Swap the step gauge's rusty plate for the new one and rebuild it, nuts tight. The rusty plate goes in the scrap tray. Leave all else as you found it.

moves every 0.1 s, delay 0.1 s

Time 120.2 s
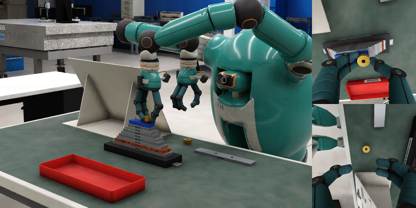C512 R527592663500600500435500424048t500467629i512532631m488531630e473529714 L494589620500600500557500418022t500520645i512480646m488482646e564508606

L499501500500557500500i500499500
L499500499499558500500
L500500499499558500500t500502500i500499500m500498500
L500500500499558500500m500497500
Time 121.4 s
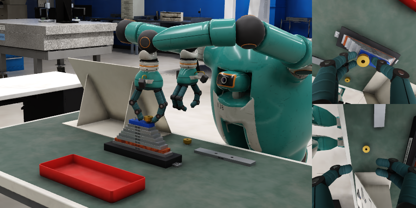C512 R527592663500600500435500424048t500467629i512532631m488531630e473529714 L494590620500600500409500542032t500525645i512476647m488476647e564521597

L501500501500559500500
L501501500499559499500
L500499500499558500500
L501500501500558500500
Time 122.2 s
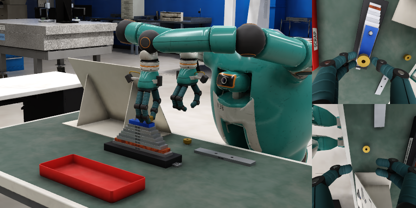C512 R527592663500600500436500424048t500467629i512532631m488531630e473529714 L494590621500600500559500581032t500525645i512476647m488476647e565527595

L501501500500558500500
L500500499500555500500
L500500499500534500500
L500500500499512500500
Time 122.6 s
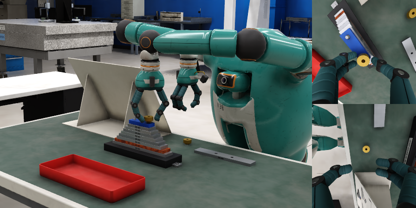C512 R527592663500600500435500424048t500467629i512532631m488531630e473529714 L495590620500600500599500513032t500525645i512476647m488476647e565530594

hold
hold
Lt500496500i500505500m500505500
L500500500500499500500
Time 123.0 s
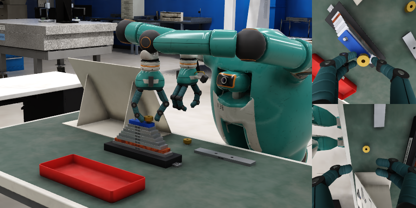C512 R527592663500600500435500424048t500467629i512532631m488531630e473529714 L495590620500600500600500509032t500525645i512476647m488476647e565530594

L500500500500498500500t500496500i500505500m500505500
L500500500500498500500i500501500m500501500
L500500500500496500500t500492498i500507498m500507498
L500500500501489500500t500483493i500514495m500514495e499495502
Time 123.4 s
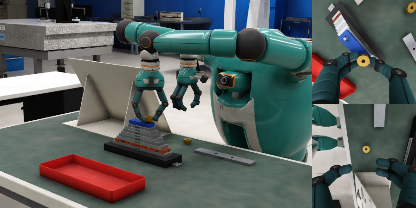C512 R527592663500600500435500424048t500467629i512532631m488531630e473529714 L495590620500600500599500512023t500521645i512480647m488481647e565530594

L499500500501470500500t500480491i500517494m500516494
L499499501500452500500t500483492i500515494m500513495
L499499501500443500500t500482493i500514495
L499499501501442500500i500515495
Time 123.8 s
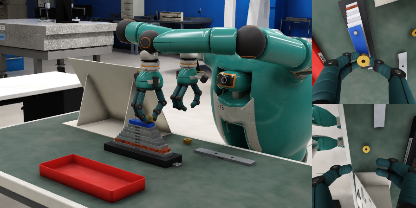C512 R527592663500600500435500424048t500467629i512532631m488531630e473529714 L495590620500600500580500560017t500518644i512483646m488485646e565528594

L499499501501442501500t500483493i500514495
L499499500500441501500t500484493i500513495m500511496
L498499500500441500500t500485494i500512496m500510497e499491504
L498499500501441500500t500486495m500509497
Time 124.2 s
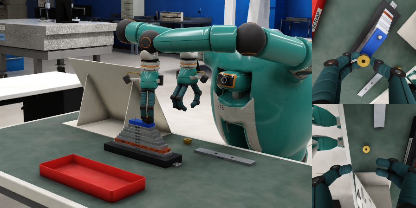C512 R527592663500600500436500424048t500467629i512532631m488531630e473529714 L494590621500600500505500600017t500518645i512483646m488484646e565526595

L498499500501441500500t500487495i500511496
L499499499501442500500m500509497
L499500499500442500500t500488495i500510496m500508497e500490505
L499500499500441500500t500489496i500509497
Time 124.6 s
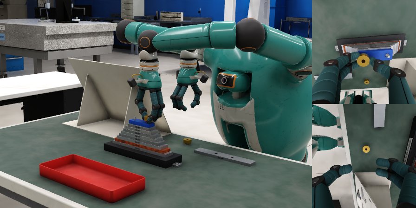C512 R527592663500600500435500424048t500467629i512532631m488531630e473529714 L494590621500600500426500567018t500518645i512483646m488484646e564523596

L499499499500441501500m500507498
L499500499501442501500
L499500498501442500500
L500499498501441500500t500490496
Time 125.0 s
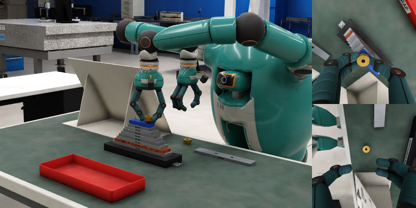C512 R527592663500600500435500424048t500467629i512532631m488531630e473529714 L494590620500600500401500486018t500518645i512482646m488484646e565519598

L500500499500441500500e500488506
L500500499500441500500
L501499499500441500500
L501499499501442500500
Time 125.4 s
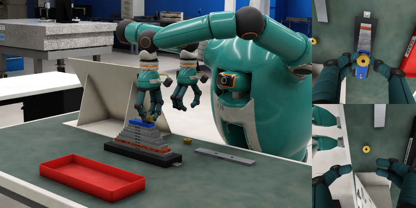C512 R527592663500600500436500424048t500467629i512532631m488531630e473529714 L494589620500600500449500414018t500518645i512482646m488484646e564515600

L501500500501442500500
L501500500500442500500
L501500500500442500500e500487510
L501500500501445500500
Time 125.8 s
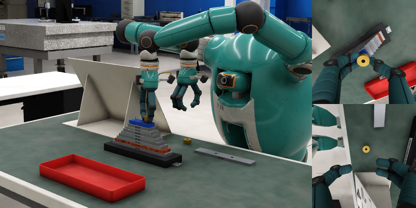C512 R527592663500600500435500424048t500467629i512532631m488531630e473529714 L494589620500600500533500406018t500518645i512482646m488484646e565511603

L501500501501465500500
L500500500500488500500
hold
hold
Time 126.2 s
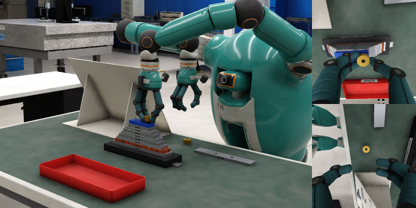C512 R527592663500600500435500424048t500467629i512532631m488531630e473529714 L494589620500600500569500427018t500518645i512482646m488484646e564508606

Lt500495499i500504499m500503499
L500500500500502500500t500499500i500501500m500500501
L500500500500505500500t500501500i500498500m500498500
L500500500500511500500t500502500i500497500m500497500
L500500500500530500500t500504500i500496500m500496500
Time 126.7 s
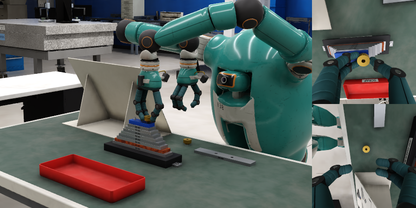C512 R527592663500600500436500424048t500467629i512532631m488531630e473529714 L494589620500600500566500425021t500520645i512481647m488483647e564508605

L500500500499548500500t500505500i500496500m500494500
L499500500499556500500
L499500500499558500500
L499500500499559500500i500499500m500498500
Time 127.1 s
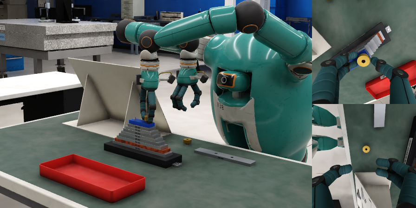C512 R527592663500600500435500424048t500467629i512532631m488531630e473529714 L494589620500600500510500400030t500525645i512477647m488477647e565511602

L499500500499559500500
L499500500499559499500e499509496
L499500500500558499500
L500501501500558500500
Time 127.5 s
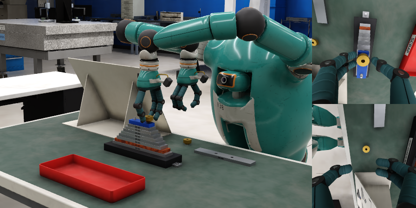C512 R527592663500600500435500424048t500467629i512532631m488531630e473529714 L494589620500600500429500430032t500525645i512476647m488476647e565516600

L500500501499559500500
L500500501499559500500e500506498
L500500501500558500500
L500500501500558500500
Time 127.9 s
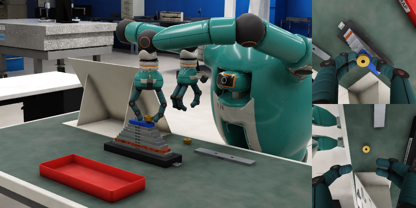C512 R527592663500600500435500424048t500467629i512532631m488531630e473529714 L494589620500600500401500510032t500525645i512476647m488476647e564520598

L501502500499559500500
L501499500499559500500
L500499501500558500500
L500500501500558500500
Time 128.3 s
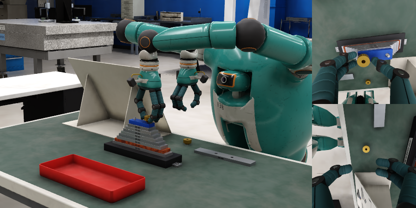C512 R527592663500600500435500424048t500467629i512532631m488531630e473529714 L494589620500600500445500584032t500525645i512476647m488476647e565523596

L501501500499559500500e500504498
L501500499499559500500
L501500499499559500500
L501500500500558500500
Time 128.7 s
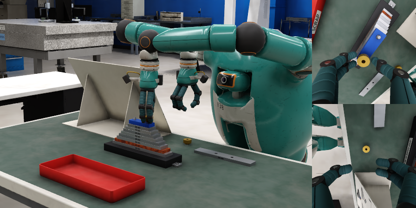C512 R527592663500600500435500424048t500467629i512532631m488531630e473529714 L494589621500600500530500595032t500525645i512476647m488476647e565526595

L501500500500558500500
L500500499499559500500
L500500499499555500500
L500500500500534500500
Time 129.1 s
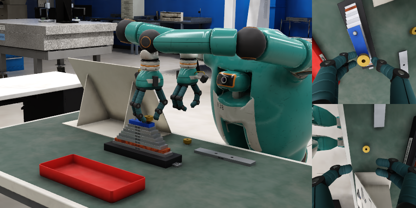C512 R527592663500600500435500424048t500467629i512532631m488531630e473529714 L495589620500600500593500538032t500525645i512476647m488476647e565529594

L500500500500512500500
hold
hold
Lt500496500i500505500m500505500
L500500500500499500500t500495500
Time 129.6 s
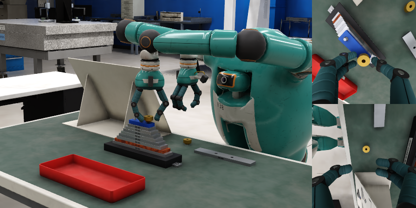C512 R527592663500600500435500424048t500467629i512532631m488531630e473529714 L495589620500600500600500508032t500525645i512476647m488476647e565530594

L500500500500498500500i500505500m500505500
L500500500500498500500t500499500i500501500m500501500
L500500500500495500500t500492497i500506498m500506498e500496501
L500500500500489500500t500483493i500513495m500513495
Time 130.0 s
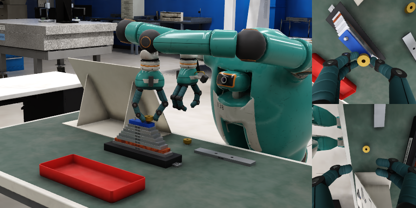C512 R527592663500600500435500424048t500467629i512532631m488531630e473529714 L495589620500600500599500511023t500521645i512481647m488480647e565530594

L500500500500471500500t500476489i500519493m500518493
L499499501500452500500t500478490i500517493
L499499501501443500500t500478490i500517493m500517494
L499499501501442500500i500516494m500516494
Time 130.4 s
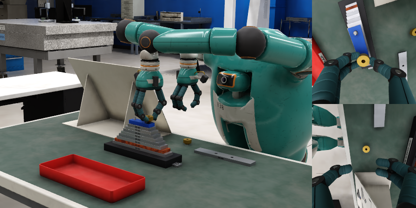C512 R527592663500600500435500424048t500467629i512532631m488531630e473529714 L495589620500600500581500559018t500518644i512484646m488483646e565529594

L499499500501441500500t500480491i500515494m500515494e500491503
L499499500500441500500t500480492i500514495m500515495
L499499500500441500500t500481492m500514495
L499499500501442500500i500513495
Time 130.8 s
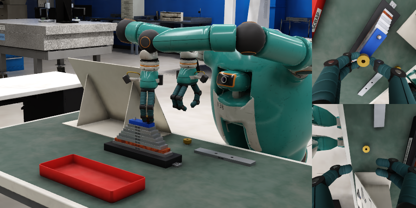C512 R527592663500600500435500424048t500467629i512532631m488531630e473529714 L494589621500600500505500600018t500518644i512484646m488483646e565526595

L499499499501442501500t500482492m500513495
L499499499500441501500t500483493i500513495
L499499499500441500500e498490505
L499499499501441500500i500512496m500512496
